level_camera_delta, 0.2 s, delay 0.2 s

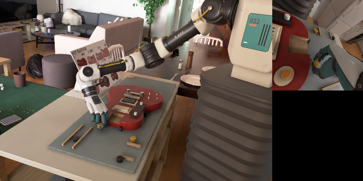R -114 573 908, 0 100 0, 67 0 -75, 17, tips 15 30 124, 24 63 125, 6 61 125, -10 40 62, -21 40 56. Base. Camera 604, 3 40 92, 100 -9 0

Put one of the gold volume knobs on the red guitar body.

R504441523500493500485t501510497i499493498m499494498r500500496l500500498
